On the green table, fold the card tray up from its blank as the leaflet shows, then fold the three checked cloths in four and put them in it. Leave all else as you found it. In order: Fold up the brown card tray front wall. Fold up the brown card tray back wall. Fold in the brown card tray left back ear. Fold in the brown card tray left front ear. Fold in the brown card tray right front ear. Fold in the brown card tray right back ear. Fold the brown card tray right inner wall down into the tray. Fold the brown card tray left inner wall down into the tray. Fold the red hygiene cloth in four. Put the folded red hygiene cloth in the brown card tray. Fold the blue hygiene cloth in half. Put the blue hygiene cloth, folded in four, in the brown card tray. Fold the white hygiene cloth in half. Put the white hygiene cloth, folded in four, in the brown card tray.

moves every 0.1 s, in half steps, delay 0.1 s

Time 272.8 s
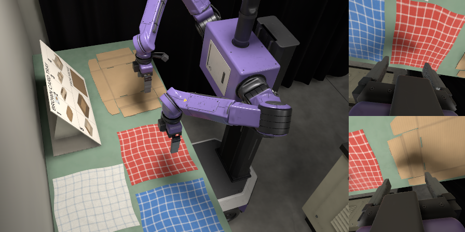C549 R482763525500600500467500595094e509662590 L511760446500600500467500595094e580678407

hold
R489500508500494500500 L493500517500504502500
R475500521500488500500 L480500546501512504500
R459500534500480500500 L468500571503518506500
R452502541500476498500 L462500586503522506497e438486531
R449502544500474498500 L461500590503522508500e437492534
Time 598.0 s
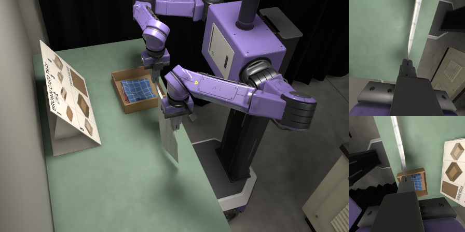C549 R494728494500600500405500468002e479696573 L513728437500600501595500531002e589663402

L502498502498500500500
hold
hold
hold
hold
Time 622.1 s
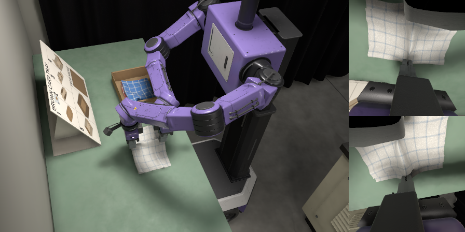C549 R505785466497600499473500596002e495734550 L474785457504600500527499404002e536693418

hold
hold
hold
R500500502
R500492502 L500492500
R500480502 L500478500
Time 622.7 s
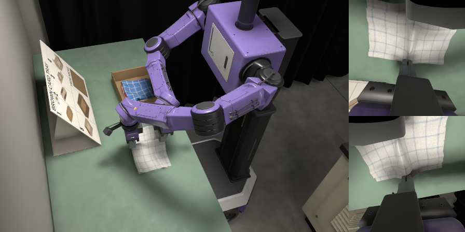C549 R505785466497600499473500596002e495734549 L474785457504600500527499404002e536693418

R500466500498498500500 L500462500
R500456500e490480500 L500452500502498502500
R502448502500498500500e489476498 L500448500
R503442504e489472496 L500444500
R501440504502498500500e486468499 L500440502500498500500
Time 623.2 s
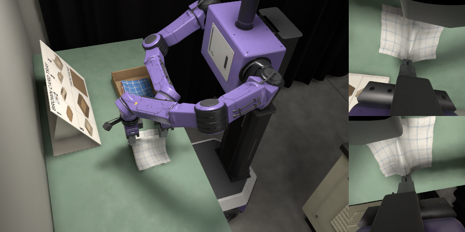C549 R505777466497600499472500596002e493730549 L474777457503600501528500404002e538689416

R501438506500496500500e484464499 L500436502
R501438508500494500500e484464501 L499438504500496498500
R500440514500492500500e485466505 L501440504500492498500
R499446518502490500500e485470509 L501444506500488500500
R498452521502488500500 L501450506500486500500
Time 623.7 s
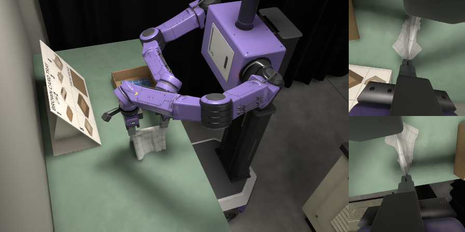C549 R505763468496600498468500595002e490723549 L474763458503600501531500405002e540682416

R498456521500486498500 L501458506500486500500
R498462521500486498500 L499464506500486500500
R499472518500490500500 L499472506500490500500
R500484510502494500500
L500494500
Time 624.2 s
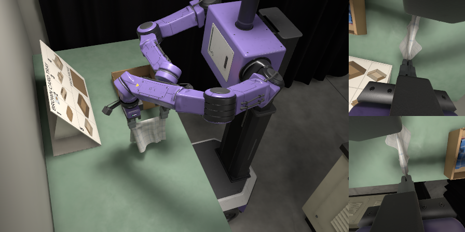C549 R504755472497600498460500592002e486718553 L474755459503600502540501408002e542677417

hold
hold
hold
hold
hold
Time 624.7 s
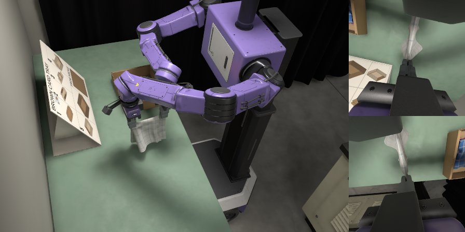C549 R504755472497600499460500591002e486717553 L474755459503600502540501408002e542676417

hold
hold
hold
hold
hold
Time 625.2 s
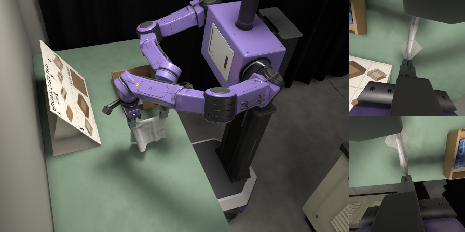C549 R504755472497600499460500591002e486717553 L474755459503600502540501408002e542676417

hold
hold
hold
hold
hold
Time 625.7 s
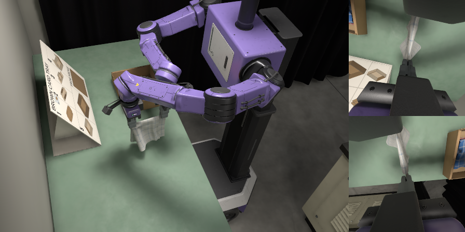C549 R504755472497600499460500591002e486717553 L474755459503600502540501408002e542676417

hold
hold
hold
hold
hold
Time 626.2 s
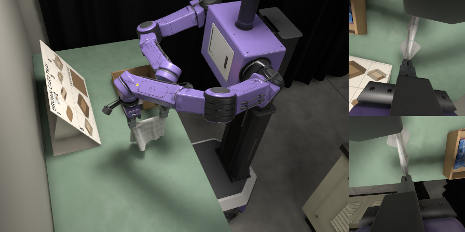C549 R504755472497600499460500591002e486717553 L474755459503600502540501408002e542676417

hold
hold
hold
hold
hold
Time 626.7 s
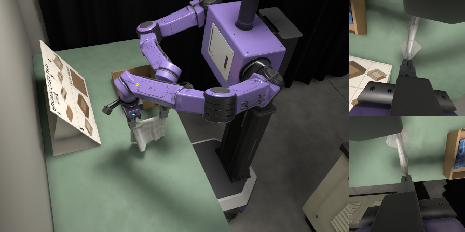C549 R504755472497600499460500591002e486717553 L474755459503600502540501408002e542676417

hold
hold
hold
hold
hold
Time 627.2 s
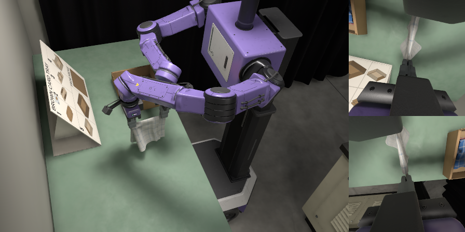C549 R504755472497600499460500591002e486717553 L474755459503600502540501408002e542676417

hold
hold
hold
hold
hold
R497494517500490500500e497508515 L501492506498488500500e498498502
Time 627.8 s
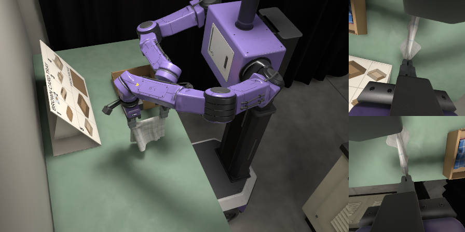C549 R504755472497600499460500591002e486717553 L474755459503600502540501408002e542676417

R493488532500480500500 L502486510498478500500
R491482542498474498500 L501482516498472500500
R490480544498472498500 L501480518498472500500
R490480546500472498500 L503480520498472500500
R488480547500472498500e488502545 L505478519498470498500
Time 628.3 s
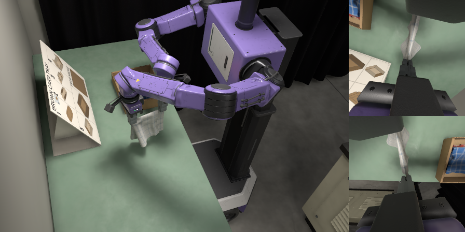C549 R503752479497600497446501584002e484718559 L475752462503600501554500416002e542674418

R488480549500472498500e490504544 L508478521498470498500
R487480551500470498500e490504548 L508480523498468498500
R485480553500468500500e492502546 L509480527498468498500
R483480556500468500500e493502550 L509480529498466498500
R484480558502466498500 L510480531498466498500
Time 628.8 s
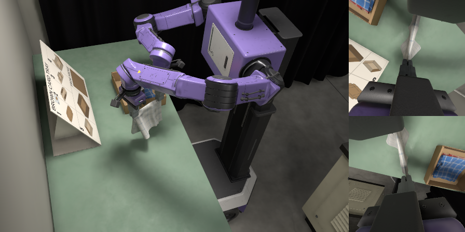C549 R499747490499600495428502570002e482718569 L476747467504600501572498430002e541669421

R482482560502466498500 L512482532498464498500
R481484562500464498500e494486568 L513484536498464498500
R479488565500464498500e498490567 L515486540498464498500
R480488569502464498500e500492571 L516490544498462498500
R480492569502462498500e504492568 L519492547498462498500
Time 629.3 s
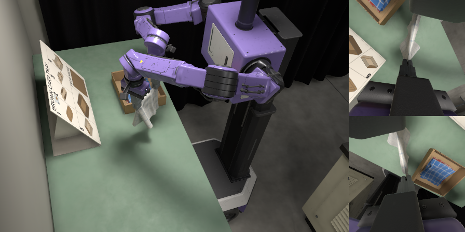C549 R495744503501600495413504548002e480718582 L479744475505600501587496451002e541663427

R480494571502462498500e507492574 L521494551500460498500
R480496571502460498500e510490578 L522494553500460498500
R480494573502460498500e513488575 L524494557500458498500
R480494573502460498500e517490574 L527494560500458498500
R480494573501460496500e521488571 L527496562499458496500
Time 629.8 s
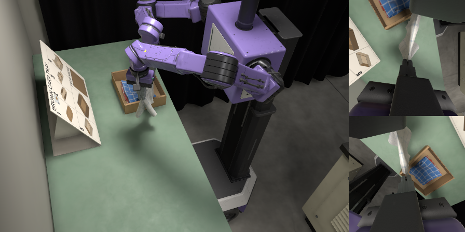C549 R490742518504600495402505521002e482716598 L483742486505600502598495479002e540658434

R480496573501460496500e523482571 L528496564499460496500
R482496570502462498500e525478571 L526498568499462496500
R484498570502464498500e528482568 L524498569500464498500
R484498568502468498500e529482562 L522498569500466498500
R486498568504470497500e531484562 L522498569499468496500
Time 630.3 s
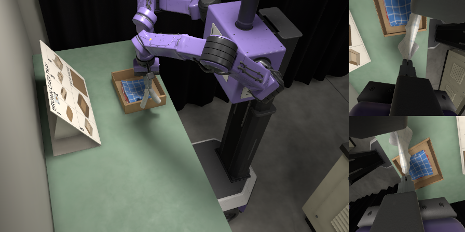C549 R486742534507600497401507492002e487713614 L488741501507600504599493508002e540652444

R485498566504474497500e533480559 L518500568499472496500
R487498563502476498500 L514500567499476496500
R487500565502480498500 L510500569500480498500
R488502567502482498500 L509502572502482498500
R486504571504486497500e544480553 L505506574502484498500
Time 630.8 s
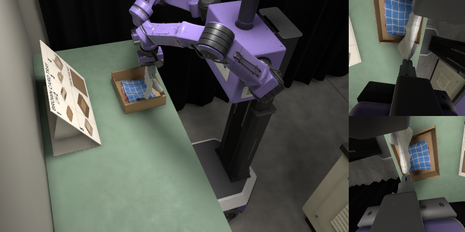C549 R483741548510600499404509474002e495710626 L491741516508600505596491527002e538650456

R484508572504488497500 L503508575501486496500
R485510566502490498500 L500512569499488496500
R488514559501490496500 L501514561499490496500
R494516544 L502516546502494498500
R497518531502496498500 L504518532502496498500
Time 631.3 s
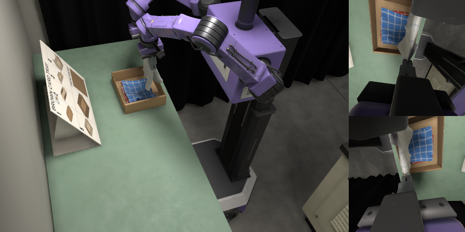C549 R480744562512599501407512465002e504706637 L491743531510599507593489536002e535653468

R501524516504498497500 L505526517502498498500
R503532508 L505534507
R503542504 L506546501502500498500
R503548504502498498500 L504550499501500496500e482524499
R502536502 L504538499e484522499
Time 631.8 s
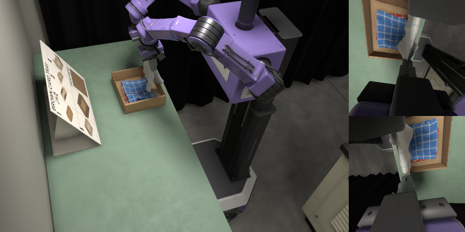C549 R480750565514599502408514464002e508707639 L492750534511599508592487536002e533656472

hold
R500506500500500500500
R502500500
hold
hold
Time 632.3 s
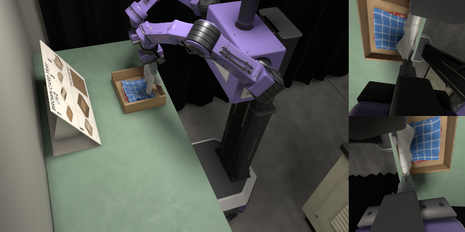C549 R481754565515599503408515464002e508708639 L492754535512599509592485536002e531659472

hold
hold
hold
hold
hold
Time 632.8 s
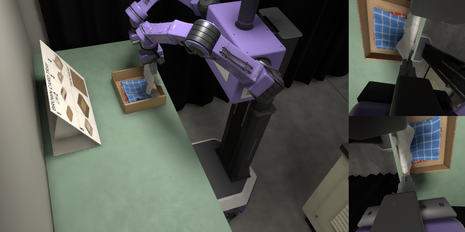C549 R481754565515599503408515464002e508708640 L492754534512599509592485536002e531659472

hold
R504502501502500498500 L506504501500500498500
R511506504501502496500 L513510502501500496500
R515512505501502494500 L517514503501500494500
R515516505503500493500 L517516503503500493500
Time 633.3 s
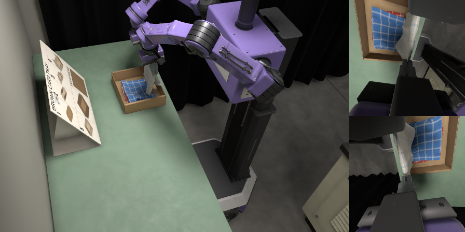C549 R482755566516599503408516465002e508708640 L494755535514599509592484536002e531660472

R513520504505498491500 L515520503503500491500
R511522504504498489500 L513522502504500489500
R507524503504500489500 L508524501504500487500
R502526502504500489500 L504526499504500487500
R494526499504500489500 L495526497504500489500
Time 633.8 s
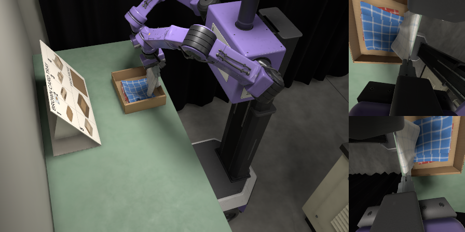C549 R484759566523597505409523465002e508709639 L496759536521597512590477536002e529663471

R487524496505500491500e483524483 L485524495503500491500
R478518492505500493500 L478518490503500493500
R472514489503500495500 L471514487501500496500
R467508488 L469510485501500496500
R465506488502500498500 L465508486
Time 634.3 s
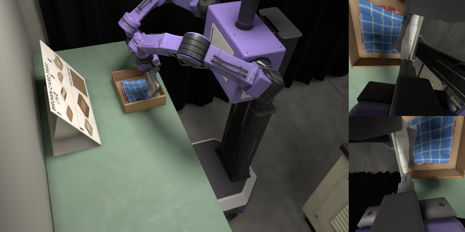C549 R480763565529595508411530466002e504713635 L492763534526596514589471535002e525670470

R465508488 L463508486
R463510488 L463510484
R463514486 L463514484e486534492
R463516486 L465516484e483542487
R465520488 L465520484
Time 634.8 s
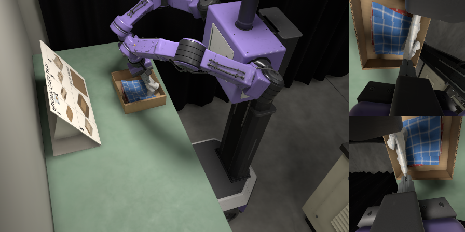C549 R472766562530595508411531466002e499715630 L485766531527595514589470534002e523675470

R467522488 L467522484
R467524488 L467524486
R470524489e490522479 L469524487
R470524489498500502500 L469526487
R472524491499500504500 L471526487498500502500e492536503
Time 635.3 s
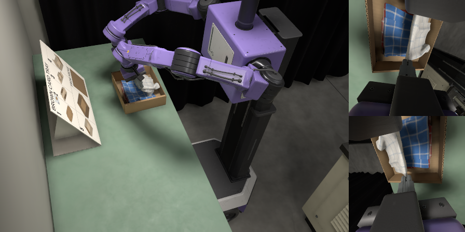C549 R465770559530595508411531466002e496719625 L477770528527595514589469535002e520683469

R472526491499500506500 L474526488497500507500e494532499
R474526490499500506500 L476526490e496530499
R476524492497500509500 L476524490495498509500e496522503
R479524494497500509500 L478524490495500509500
R481522493496500511500 L480524491495500509500
